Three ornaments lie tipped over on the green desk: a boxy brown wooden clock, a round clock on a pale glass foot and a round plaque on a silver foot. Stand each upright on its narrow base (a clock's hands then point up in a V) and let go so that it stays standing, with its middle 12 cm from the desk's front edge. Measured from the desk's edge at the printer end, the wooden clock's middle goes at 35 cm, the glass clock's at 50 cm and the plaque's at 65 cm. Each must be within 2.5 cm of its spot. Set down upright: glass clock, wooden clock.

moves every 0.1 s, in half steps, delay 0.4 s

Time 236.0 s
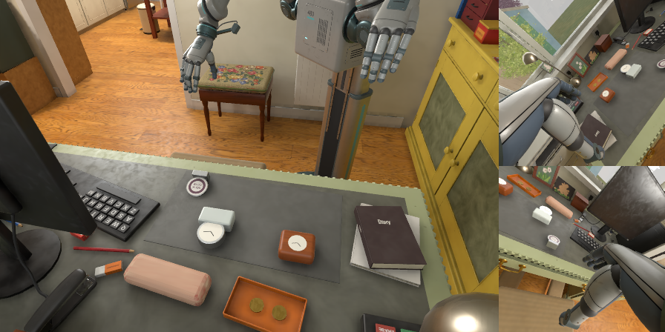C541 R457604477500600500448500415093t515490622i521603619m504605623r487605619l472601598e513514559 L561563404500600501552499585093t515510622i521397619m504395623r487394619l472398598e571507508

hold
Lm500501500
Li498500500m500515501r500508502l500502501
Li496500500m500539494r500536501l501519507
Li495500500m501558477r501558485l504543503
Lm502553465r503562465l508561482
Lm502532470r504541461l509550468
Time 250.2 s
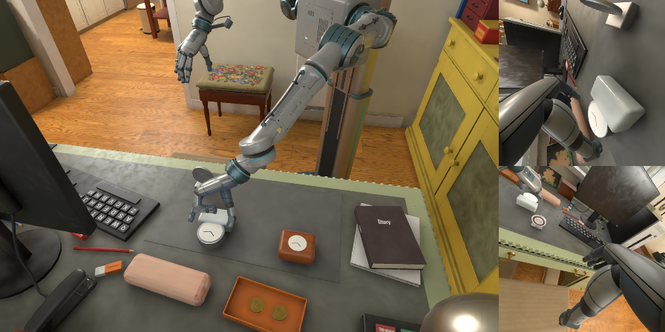C541 R450604493500600500439500421093t515490622i521603619m504605623r487605619l472601598e513511567 L468646367487580441597500478054t515503622i515403620m506464586r491469578l482468570e552567440

hold
L500502500
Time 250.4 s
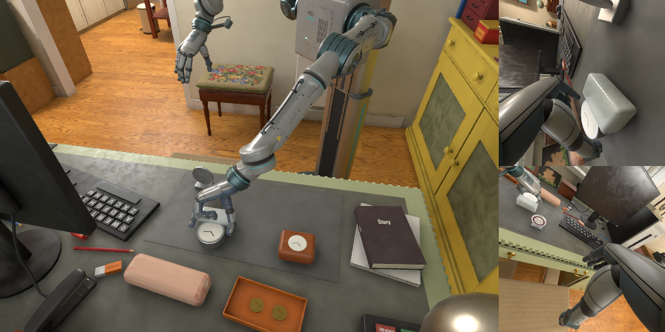C541 R450604493500600501439500421093t515490622i521603619m504605623r487605619l472601598e513511567 L468651367486580441597500478054t515503622i515403620m506464586r491469578l482468570e552572440

hold
L500502500t500494500i501499500
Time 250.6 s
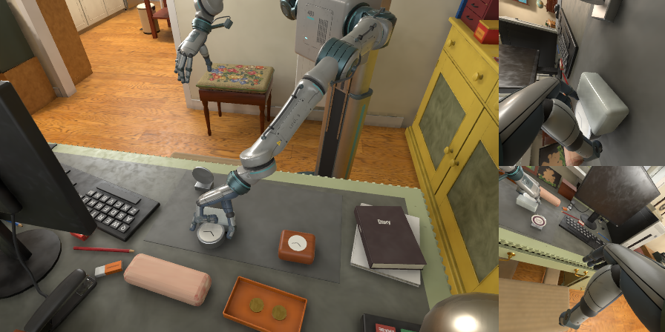C541 R450604493500600500439500421093t515490622i521603619m504605623r487605619l472601598e513511567 L468654366486580441597500478054t515503622i515403620m506464586r491469578l482468570e551575440

hold
hold
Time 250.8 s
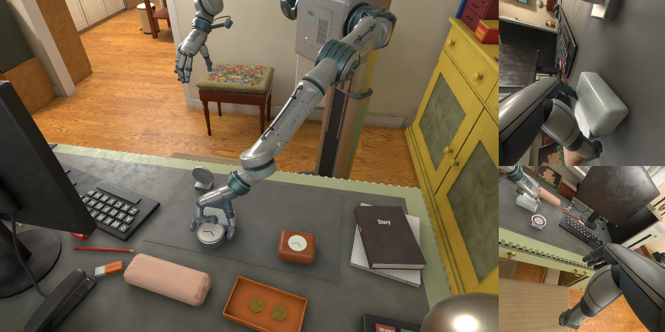C541 R450604493500600500439500421093t515490622i521603619m504605623r487605619l472601598e513511567 L468654366486580442597500477054t515503622i515402620m506464586r491469578l482468570e551576440

Lt500496500
Lt500496500
hold
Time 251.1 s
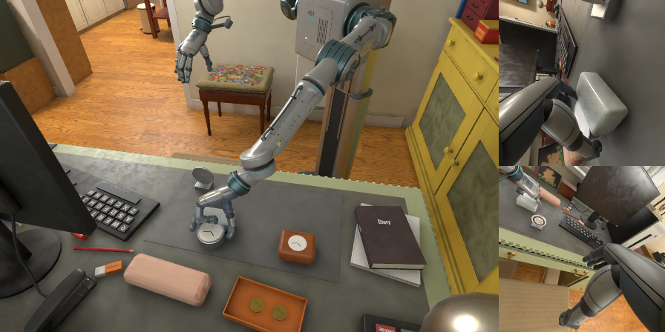C541 R450604493500600500439500421093t515490622i521603619m504605623r487605619l472601598e513511567 L468654366486580442597500478052t515500622i515402620m506464586r491469578l482468570e551576440

Lt500498501i501499500
Lt500493501i501505502m500501498r500501497l501500498
Lt501487500i501510502m500502496r500501496l501501496
Li501511503l502501496
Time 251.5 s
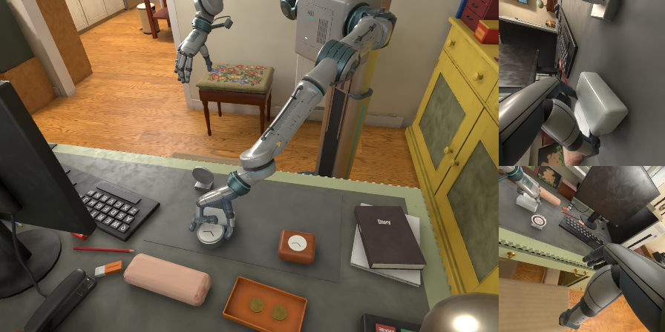C541 R450604493500600500439500421093t515490622i521603619m504605623r487605619l472601598e513511567 L468654366486580442597500478048t515496622i515401620m506464586r491469578l482468570e551576440

Lt501487499i500510502m500502496r500501496l502501496
L498490501i500508501m500502496r500501496l502500496
L499480503t500487499i500510502m500501496r500501496l501501496
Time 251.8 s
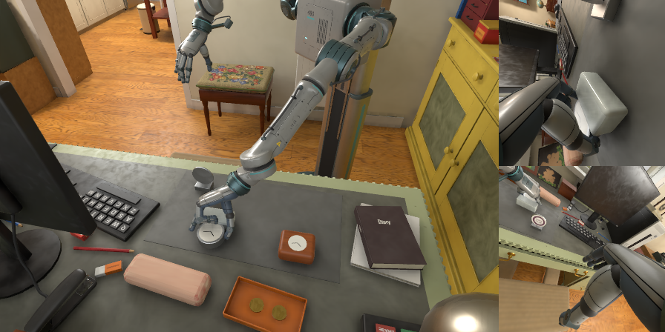C541 R450604493500600500439500421093t515490622i521603619m504605623r487605619l472601598e513511567 L468654366486580442597500478046t515494622i515402620m506465586r491469577l482468569e551576440

L501466502t500487498i500510501m500501496r500501496l501501496
L502456506m500501496r500501496l500501496
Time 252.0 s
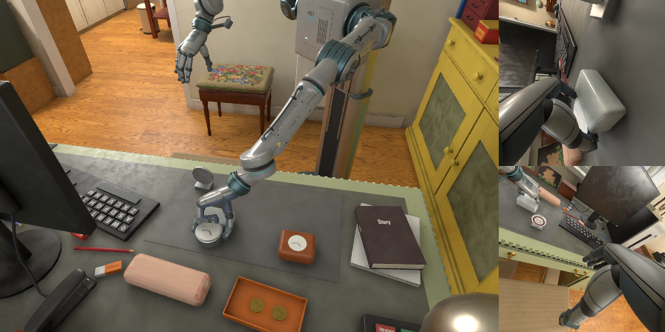C541 R450604493500600500439500421093t515490622i521603619m504605623r487605619l472601598e513511567 L468654366486580442597500477038t515490622i516407621m506466583r491469575l483469566e551576440

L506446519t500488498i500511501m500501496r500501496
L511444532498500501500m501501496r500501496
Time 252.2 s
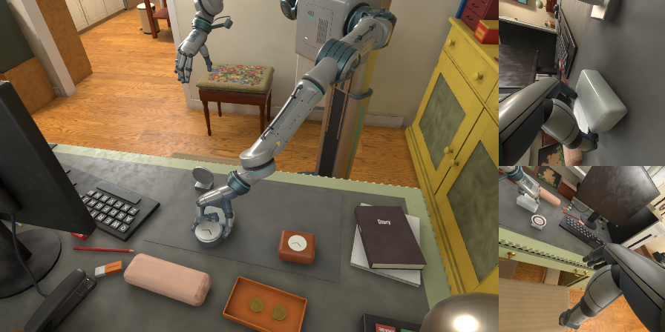C541 R450604493500600501439500421093t515490622i521603619m504605623r487605619l472601598e513511567 L468653367486580442597500477037t516489622i516407622m506467580r492470573l484469564e551575440

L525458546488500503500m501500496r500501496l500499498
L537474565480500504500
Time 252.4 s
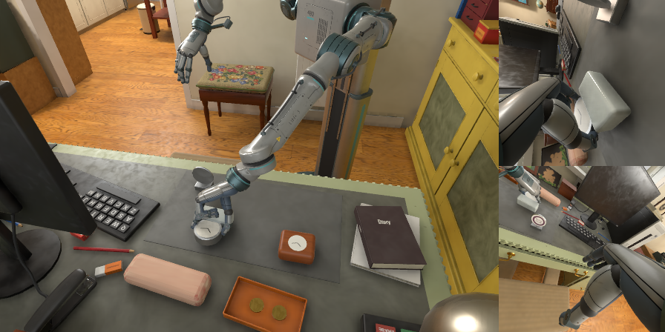C541 R449604493500600501439501421093t515490622i521603619m504605623r487605619l472601598e513511567 L468650367486580441597500477035t515488622i516408622m506468578r492471571l484470561e552571440

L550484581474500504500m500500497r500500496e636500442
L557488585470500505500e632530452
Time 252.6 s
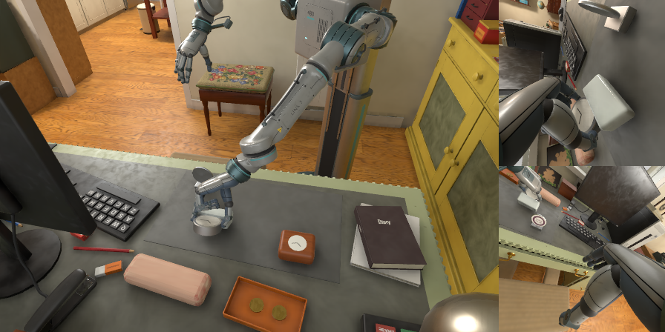C541 R450604493500600501439501421093t515490622i521603619m504605623r487605619l472601598e513511567 L468644370486580441597500477034t516487622i516408622m506468576r492471569l484470559e553564440

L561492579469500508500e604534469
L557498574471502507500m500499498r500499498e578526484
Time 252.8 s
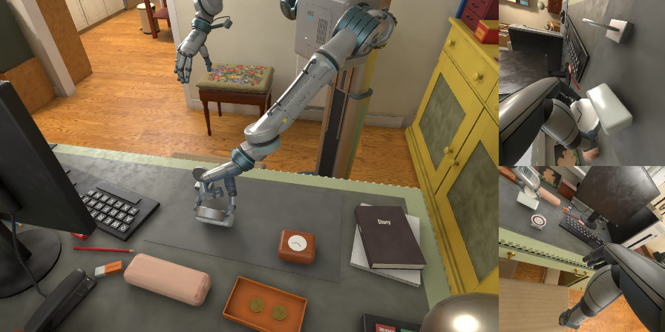C541 R449604493500600500439501421093t515490622i521603619m504605623r487605619l472601598e513511567 L471640375485576436597500477034t515487622i516408622m507468573r492472567l483470558e560556437

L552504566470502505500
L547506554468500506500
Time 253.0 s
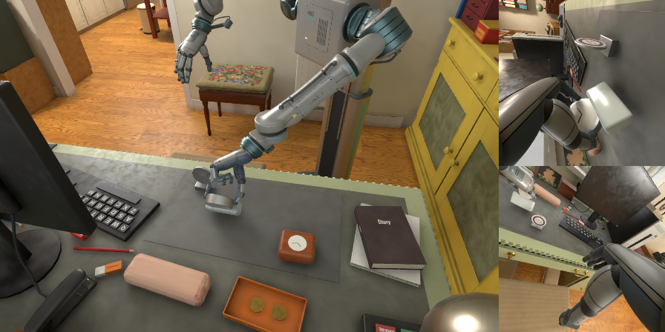C541 R450604493500600501439501421093t515490622i521603619m504605623r487605619l472601598e513511567 L477638384484568429597499478034t516487622i516408622m507468572r492472566l483469557e574556431

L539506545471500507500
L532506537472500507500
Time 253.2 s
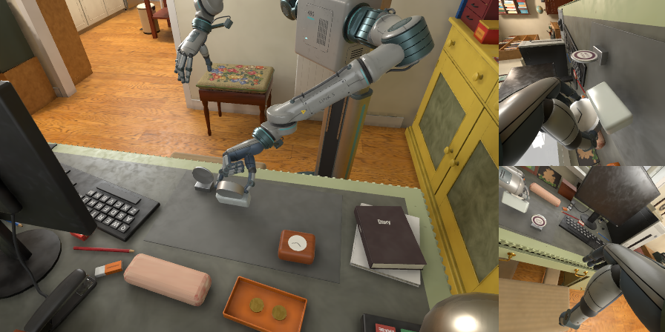C541 R450604493500600500439500421093t515490622i521603619m504605623r487605619l472601598e513511567 L484636392482559421597500478034t516487622i516408622m507468571r492472565l483469557e587559427

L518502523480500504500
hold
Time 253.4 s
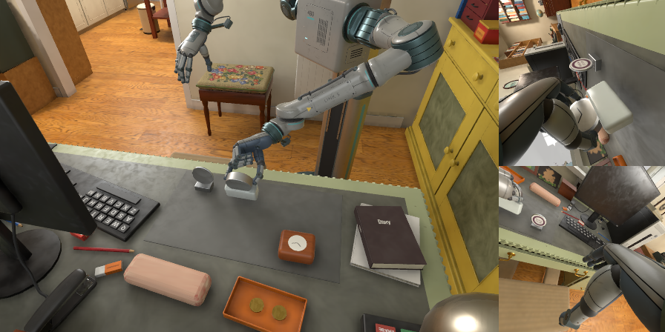C541 R450604493500600500439500421093t515490622i521603619m504605623r487605619l472601598e513511567 L489636399480548415597500477034t516487622i516408622m507468570r492471565l483469557e593562426

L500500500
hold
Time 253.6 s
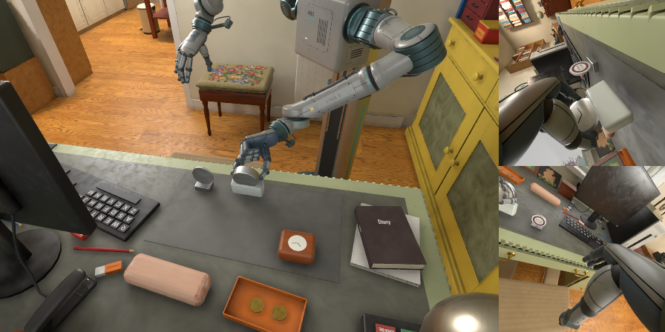C541 R450604493500600501439501421093t515490622i521603619m504605623r487605619l472601598e513511567 L493637403479538410597500477034t516487622i516408622m507468570r492471565l483469557e595564426

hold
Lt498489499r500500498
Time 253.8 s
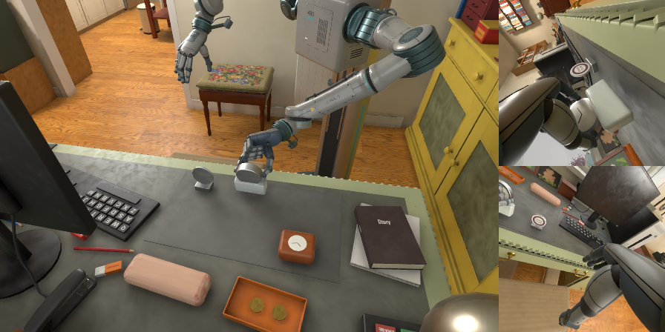C541 R450604493500600500439500421093t515490622i521603619m504605623r487605619l472601598e513511567 L495637405478532408597500477034t516487622i516408622m507468570r492471565l483469557e594564426

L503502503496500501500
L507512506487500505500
